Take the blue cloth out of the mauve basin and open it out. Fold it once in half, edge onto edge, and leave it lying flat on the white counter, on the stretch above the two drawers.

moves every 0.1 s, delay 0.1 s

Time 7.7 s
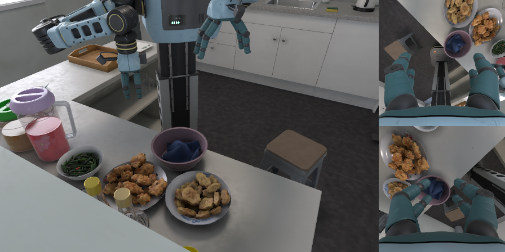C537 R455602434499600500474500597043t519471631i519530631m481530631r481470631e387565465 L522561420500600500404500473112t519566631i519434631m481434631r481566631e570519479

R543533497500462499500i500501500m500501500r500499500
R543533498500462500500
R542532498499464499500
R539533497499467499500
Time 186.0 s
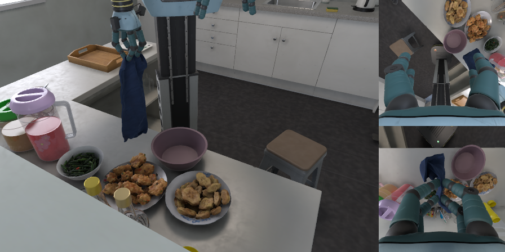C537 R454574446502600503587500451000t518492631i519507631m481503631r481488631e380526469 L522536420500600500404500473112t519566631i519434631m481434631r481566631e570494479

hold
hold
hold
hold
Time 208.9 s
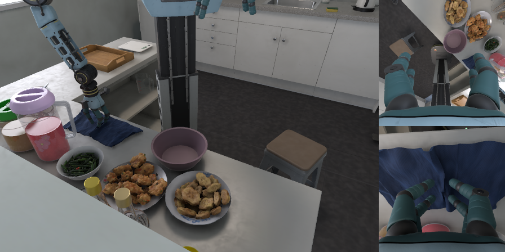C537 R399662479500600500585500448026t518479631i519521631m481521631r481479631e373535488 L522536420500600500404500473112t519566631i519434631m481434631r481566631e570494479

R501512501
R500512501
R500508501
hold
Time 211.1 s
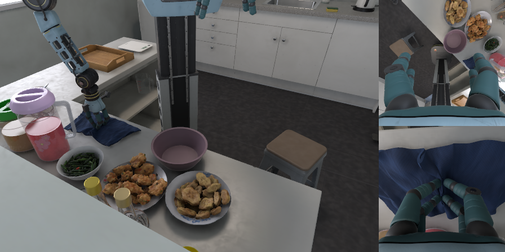C537 R399666478500600500585500448001t518493632i519511632m481508632r481492632e374539488 L522536420500600500404500473112t519566631i519434631m481434631r481566631e570494479

Rt500506497i500490496m500490495r500511495
R500502502t500515491i500474487m500475485r500526485
Rt500523484i500461475m500463473r500538473
Rt500526482i500459471m500459469r500541469
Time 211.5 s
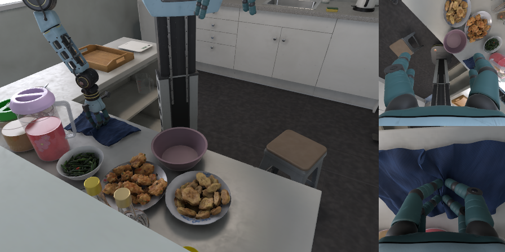C537 R399666478500600500585500448000t518495631i519512631m481508632r481492632e374539488 L522536420500600500404500473112t519566631i519434631m481434631r481566631e570494479

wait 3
R500494502
R500487502
R500481501
R501479501
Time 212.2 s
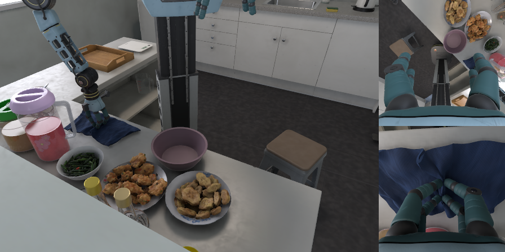C537 R399664479500600500585500448000t518495631i519511631m481508632r481493632e373538488 L522536420500600500404500473112t519566631i519434631m481434631r481566631e570494479

R501478501
R501479502
R501486502
R501493502
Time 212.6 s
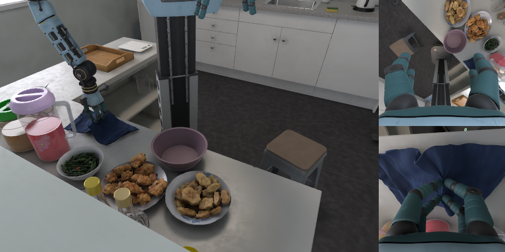C537 R399657478500600500585500448000t518495631i519511631m481508632r481493632e372531487 L522536420500600500404500473112t519566631i519434631m481434631r481566631e570494479

hold
hold
hold
R501487501
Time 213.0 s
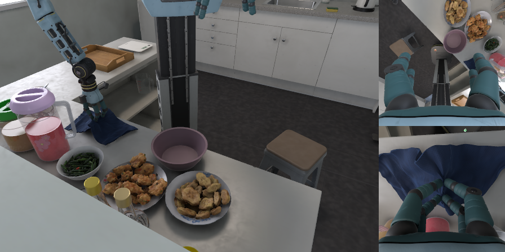C537 R399655479500600500585500448000t518495631i519511631m481508632r481493632e372529487 L522536420500600500404500473112t519566631i519434631m481434631r481566631e570494479

R501474501
R500465501
R500464502
R500463502
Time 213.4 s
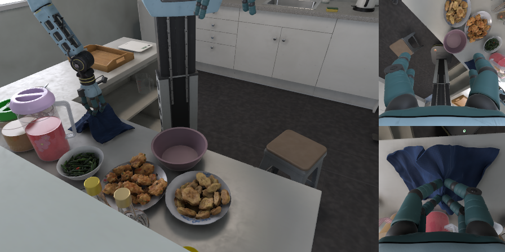C537 R399647479500600500585500448000t518495631i519511631m481508632r481493632e372522487 L522536420500600500404500473112t519566631i519434631m481434631r481566631e570494479

R500463501
R501463501e505463504
R501463501
R501463502
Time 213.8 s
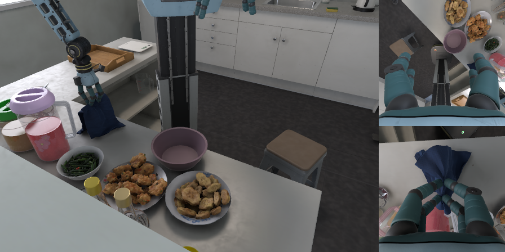C537 R399634478500600500585500448000t518495631i519511631m481508632r481493632e373509487 L522536420500600500404500473112t519566631i519434631m481434631r481566631e570494479

R501463502
R501464501
R501466501
R500476501
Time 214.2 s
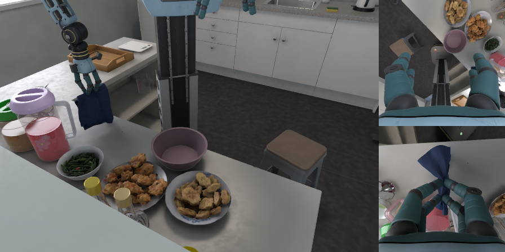C537 R399621479500600500585500448000t518495631i519511631m481508632r481493632e377495489 L522536420500600500404500473112t519566631i519434631m481434631r481566631e570494479

hold
hold
hold
hold
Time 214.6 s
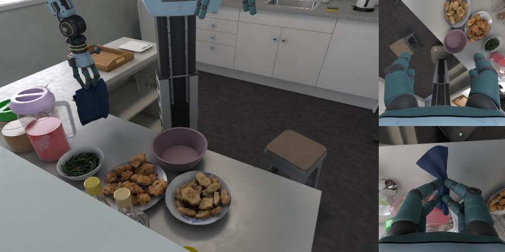C537 R399617478500600500585500448000t518495631i519511631m481508632r481493632e381488489 L522536420500600500404500473112t519566631i519434631m481434631r481566631e570494479

hold
hold
hold
hold
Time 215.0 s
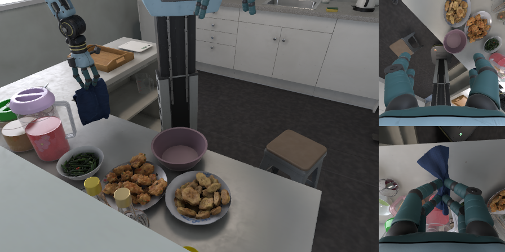C537 R398617478500600500585500448000t518495631i519511631m481508632r481493632e381488489 L522536420500600500404500473112t519566631i519434631m481434631r481566631e570494479

hold
hold
R501499502
hold
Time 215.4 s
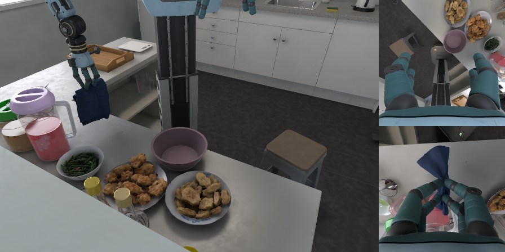C537 R398617478500600500585500448000t518495631i519511631m481508632r481493632e381488489 L522536420500600500404500473112t519566631i519434631m481434631r481566631e570494479

hold
hold
hold
hold
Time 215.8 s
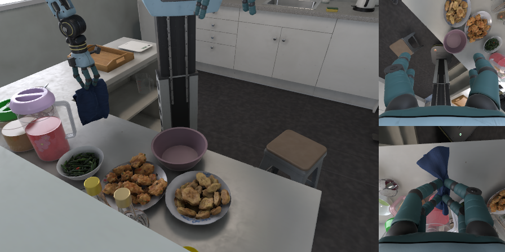C537 R399616479500600500585500448000t518495631i519511631m481508632r481493632e381488489 L522536420500600500404500473112t519566631i519434631m481434631r481566631e570494479

hold
hold
hold
hold
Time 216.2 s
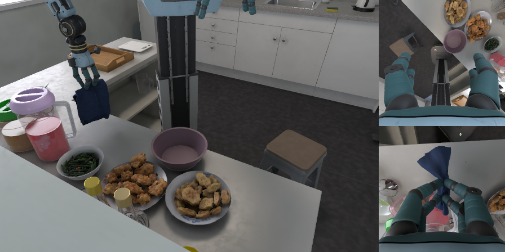C537 R399616479500600500585500448000t518495631i519511631m481508632r481493632e381488489 L522536420500600500404500473112t519566631i519434631m481434631r481566631e570494479

hold
hold
hold
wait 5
R505509497501500502500
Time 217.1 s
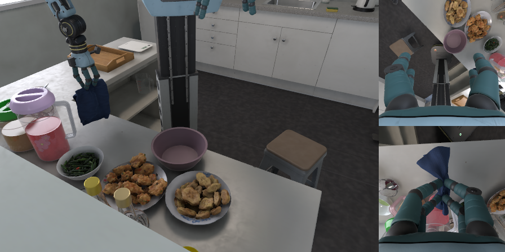C537 R399616479500600500585500448000t518495631i519511631m481508632r481493632e381488489 L522536420500600500404500473112t519566631i519434631m481434631r481566631e570494479

R511519493503500504500
R517526490504500506500
R520528488504500506500
R524528487503500507500
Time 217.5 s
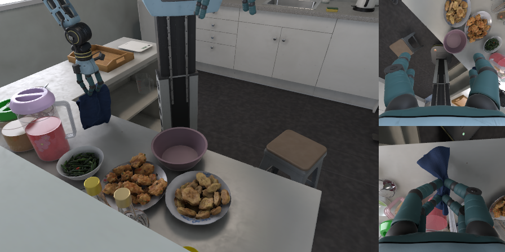C537 R402623476495600504585506448000t518495631i519511631m481507632r481493632e378496486 L522536420500600500404500473112t519566631i519434631m481434631r481566631e570494479

R527527485503500507500
R530527484503500507500
R531527484504500507500
R531527484504500507500
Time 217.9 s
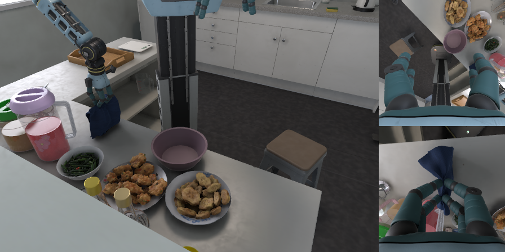C537 R411633470487599508584515448000t518495631i519511631m481507632r481493632e373517485 L522536420500600500404500473112t519566631i519434631m481434631r481566631e570494479

R531527484504500508500
R531527484504500508500
R532527485504500508500
R531527485504500507500
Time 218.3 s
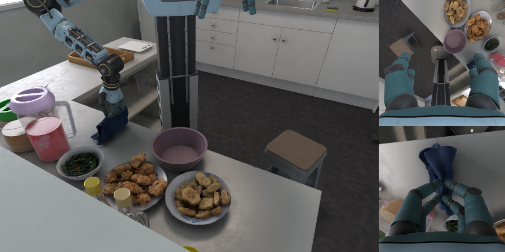C537 R421643464478597514582526450000t518495631i519511631m481507632r481493632e376544486 L522536420500600500404500473112t519566631i519434631m481434631r481566631e570494479

R530526485504500507500r500541468
R529526486504499507500
R528525486503499507500
R526524487503500507500
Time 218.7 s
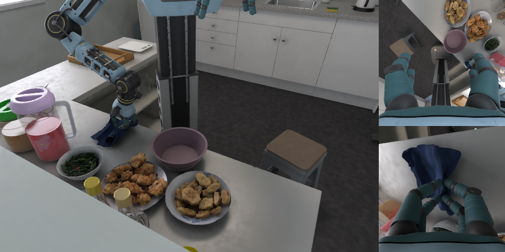C537 R432653459470593520580536452000t518495631i519511631m481507632r481492632e389564483 L522536420500600500404500473112t519566631i519434631m481434631r481566631e570494479

R524522488502500506500
R522519490502500504500
R518515492
R512509495500500501500
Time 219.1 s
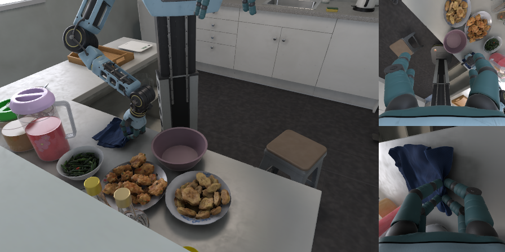C537 R440661454463590523577543453000t518495631i519511631m481507632r481492632e403574480 L522536420500600500404500473112t519566631i519434631m481434631r481566631e570494479

hold
hold
hold
hold
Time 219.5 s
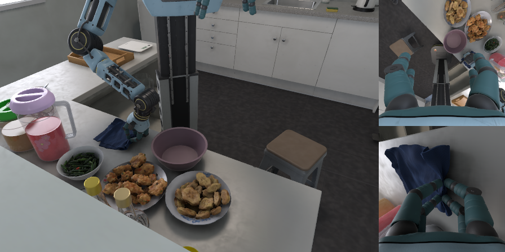C537 R442663453463590523577544453000t518495631i519511631m481507632r481492632e407576478 L522536420500600500404500473112t519566631i519434631m481434631r481566631e570494479

R501497500499498498500
R503495500497496496500
R504495499497495494500
R505497499497495494500
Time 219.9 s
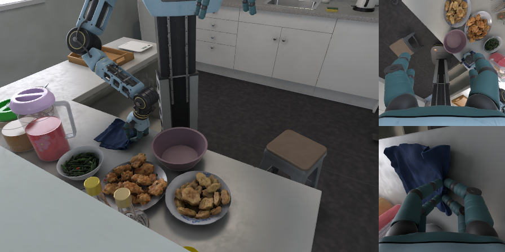C537 R442662453465591520579541454000t518495631i519511631m481507632r481492632e406576479 L522536420500600500404500473112t519566631i519434631m481434631r481566631e570494479

R505498499497494494500
R505499498497494494500
R506499498497494494500
R506500498497494494500
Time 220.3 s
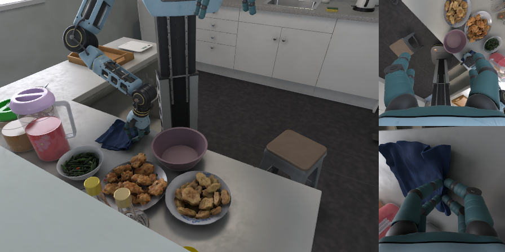C537 R444661452471595515585533459000t518495631i519511631m481507632r481493632e403574479 L522536420500600500404500473112t519566631i519434631m481434631r481566631e570494479

R506499498497494494500
R506499498497495494500
R504499499498496496500
hold
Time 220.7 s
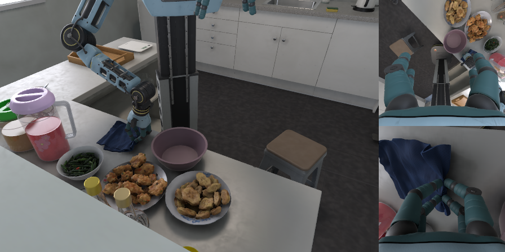C537 R446661451477597510590525464000t518495631i519511631m481507632r481493632e401573480 L522536420500600500404500473112t519566631i519434631m481434631r481566631e570494479

hold
R501500501
hold
Ri500460472m500460469r500540469
Rt500517489i500469482m500470480r500530480
Rt500499497i500491495m500494494r500507494
Rt500485500i500508500m500512499r500489499
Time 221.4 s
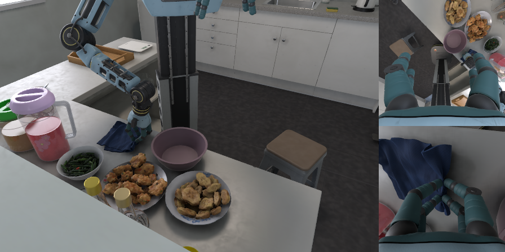C537 R447662450478597509590524465000t518495631i519511631m481507632r481492632e400573480 L522536420500600500404500473112t519566631i519434631m481434631r481566631e570494479

Rt500484500i500512500m500515499r500486499
Rt500484501i500515501m500516500r500483500
Rt500493500i500508500m500509500r500491500
Rt500499500i500502500m500502500r500497500
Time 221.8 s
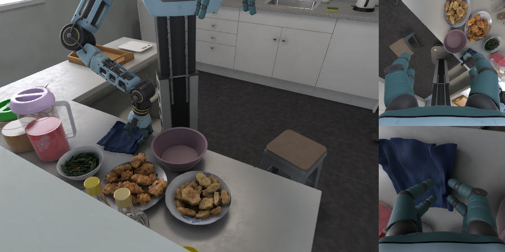C537 R447662450478597509590524465026t518478631i519521631m481521631r481480631e400573480 L522536420500600500404500473112t519566631i519434631m481434631r481566631e570494479

hold
R500498501
hold
R500497501
R500495502499500499500
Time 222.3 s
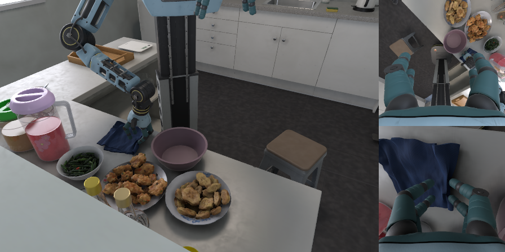C537 R446661450478597509590524465026t518479631i519521631m481521631r481479631e400573480 L522536420500600500404500473112t519566631i519434631m481434631r481566631e570494479

R499490502499500497500e490492498
R497485503498500495500
R492480503497500494500
R486477504497500492500
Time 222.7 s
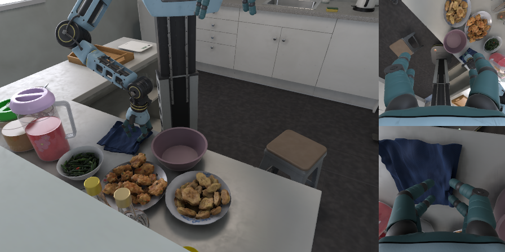C537 R446658451481598507591520465026t518479631i519521631m481521631r481479631e397570480 L522536420500600500404500473112t519566631i519434631m481434631r481566631e570494479

R476479504497500490500
R467483504496499489500
R460490503496499490500
R456495503497499492500
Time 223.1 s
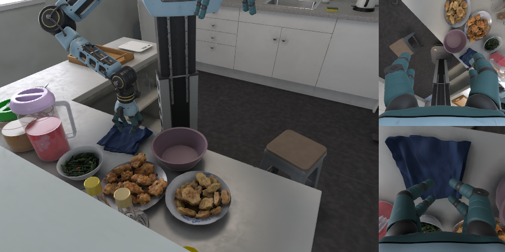C537 R437651452493600502593507464026t518479631i519521631m481521631r481479631e385559483 L522536420500600500404500473112t519566631i519434631m481434631r481566631e570494479

R456502504498499495500
R457508504499498497500
R458512505
R460513505
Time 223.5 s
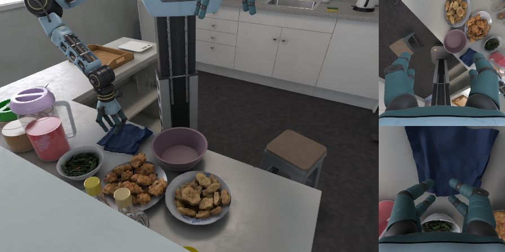C537 R422652452500600500594500466026t518479631i519521631m481521631r481479631e377546485 L522536420500600500404500473112t519566631i519434631m481434631r481566631e570494479

R472509504
R486504503
hold
hold
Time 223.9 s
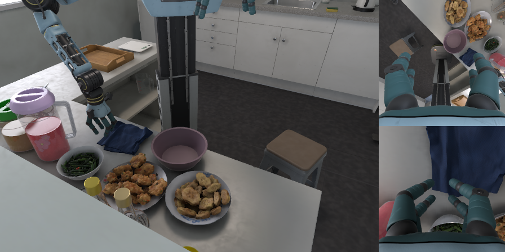C537 R412655453500600500594500466026t518479631i519521631m481521631r481479631e375542486 L522536420500600500404500473112t519566631i519434631m481434631r481566631e570494479

hold
R501506501499497499500i500499500r500501500
R499514502499495497500t500505499i500492498m500492498r500508498
R499518502499495497500t501500500i500499500m500499500r500501500
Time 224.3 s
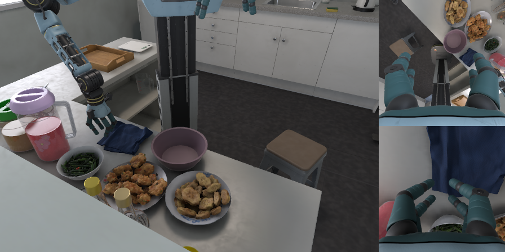C537 R412656453501600500595499468026t518479631i519521631m481521631r481479631e375542486 L522536420500600500404500473112t519566631i519434631m481434631r481566631e570494479

R499518502499496497500t500507498i500489497m500489497r500511497
R499515502499497498500t500499501i500502501m500502501r500498501
R500513502499498499500
R500511502t500497501
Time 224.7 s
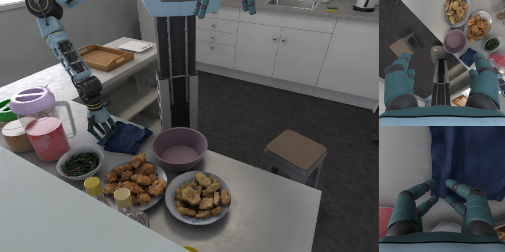C537 R412663454504600499596496473016t518483630i519515630m481515630r481485630e377546487 L522536420500600500404500473112t519566631i519434631m481434631r481566631e570494479

R501510501
hold
R501503501i500501500
hold
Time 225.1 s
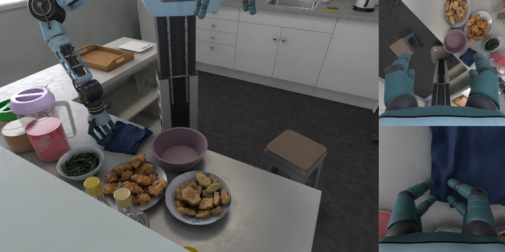C537 R412666454504600499596496473022t519481631i519519631m481519631r481481631e378549487 L522536420500600500404500473112t519566631i519434631m481434631r481566631e570494479

hold
Rt500504500i500495500m500495500r500504500
hold
Rt500504500r500504500
Rt500504500i500495500m500495500r500504500
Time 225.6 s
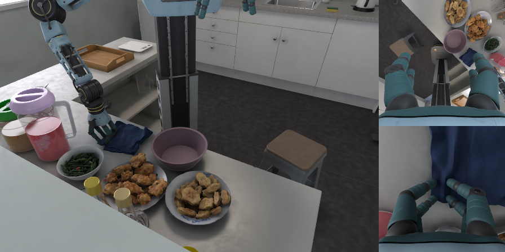C537 R412666454504600499596496473016t519484631i519516631m481516631r481484631e378550487 L522536420500600500404500473112t519566631i519434631m481434631r481566631e570494479

Rt500504500i500495500m500495500r500504500
Rt500504500i500495500
Rt500504500i500495500m500495500r500504500
Rt500504500i500495500m500495500r500504500
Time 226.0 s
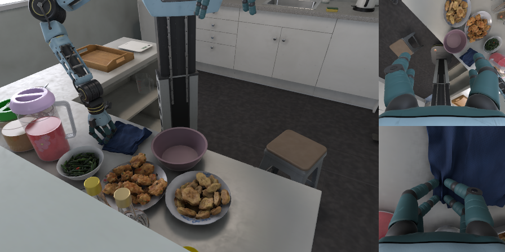C537 R412666454504600499596496473007t519488631i519511631m481511631r481488631e378550487 L522536420500600500404500473112t519566631i519434631m481434631r481566631e570494479

Rt500504500i500495500
Rt500504500i500495499m500495500r500504500
Rt500504500i500494499m500495500r500504500
Rt500504500m500495500r500504500
Rt500505500i500494500m500499500r500505500
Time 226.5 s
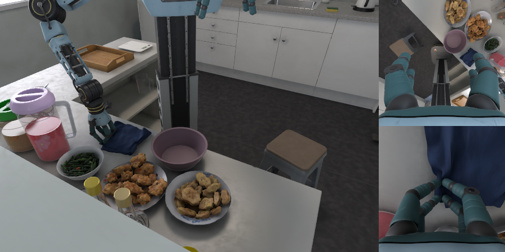C537 R412666454504600499596495473000t518492631i519508632m481507632r481491632e378550487 L522536420500600500404500473112t519566631i519434631m481434631r481566631e570494479

Rt500500499i500498499r500506499
Rt500500499r500507499
Rr500507499
Rt500507497i500489495m500489495r500510495
Rt500517492i500475486m500474486r500524486
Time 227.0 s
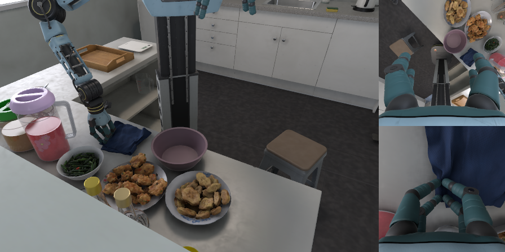C537 R412666454504600499596496473000t518491631i519508632m481509632r481493632e378549487 L522536420500600500404500473112t519566631i519434631m481434631r481566631e570494479

Rt500525485i500463474m500462473r500535473
Rt500527483i500461470m500460469r500538470
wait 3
R501496501
R503491501
R504486501501500501500
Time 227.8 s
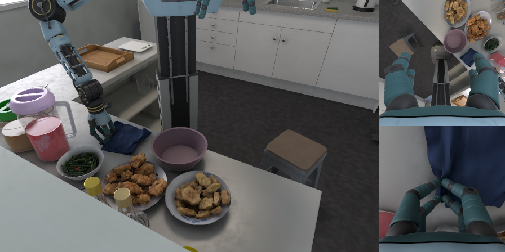C537 R412666454504600499596496473000t518492631i519507632m481508632r481493632e378549487 L522536420500600500404500473112t519566631i519434631m481434631r481566631e570494479

R505483501
R506481500500500502500
R507481499500500502500
R507481499500500502500
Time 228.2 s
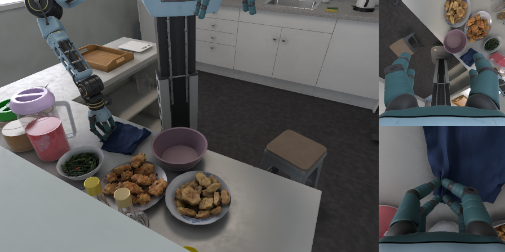C537 R413660454503600499596497473000t518492631i519507632m481508632r481493632e376546487 L522536420500600500404500473112t519566631i519434631m481434631r481566631e570494479

R508482499501500502500
R505487500
hold
hold
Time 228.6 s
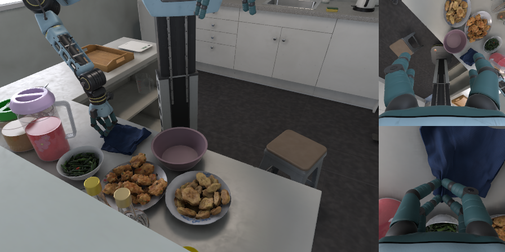C537 R415654453500600500596500473000t518492631i519507631m481508632r481493632e375543486 L522536420500600500404500473112t519566631i519434631m481434631r481566631e570494479

hold
hold
R504495498500498500500
R508490495500496500500
R511487492500495500500
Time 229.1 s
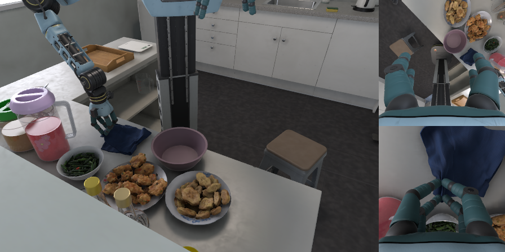C537 R416653452500600500597500474000t518492631i519507631m481508632r481493632e375542486 L522536420500600500404500473112t519566631i519434631m481434631r481566631e570494479

R512486491500495500500
R512487491500494500500
R513488491499494500500
R514490492500495500500
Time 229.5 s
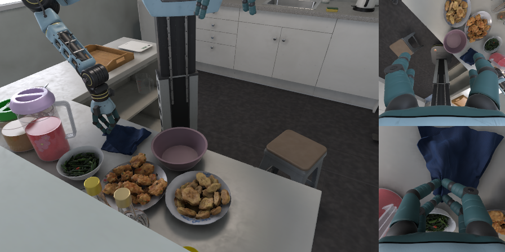C537 R420649449500600500598500481000t518492631i519507631m481508632r481493632e376542485 L522536420500600500404500473112t519566631i519434631m481434631r481566631e570494479

R516492493500495500500
R517493492500495500500
R516494493500496500500
R511495495500497500500
